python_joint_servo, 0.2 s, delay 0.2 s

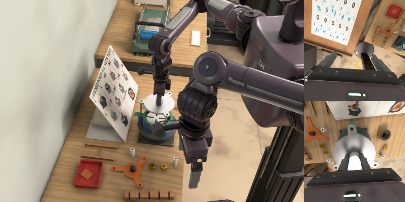R joints 80 73 -106 114 -68 -12 -36, 372 -326 208, 0 0 -100, -26 -97 0, 33. L joints 161 48 -142 112 -84 40 135, 415 297 541, 0 0 -100, 0 -100 0, 110. Torso joints 924. Base. Camera 611 836 1245, -13 -74 -66, -99 14 4
right.servo_j([1.404, 1.269, -1.851, 1.981, -1.183, -0.216, -0.634])
right.gripper.move(0.033)
left.servo_j([2.814, 0.845, -2.483, 1.962, -1.472, 0.705, 2.359])
left.gripper.move(0.110)
torso.move(0.924)
base.move(0.000, 0.000, 0.000)

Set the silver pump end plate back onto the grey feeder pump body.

right.servo_j([1.388, 1.254, -1.855, 1.960, -1.163, -0.221, -0.651])
right.gripper.move(0.000)
left.servo_j([2.814, 0.846, -2.483, 1.963, -1.472, 0.704, 2.359])
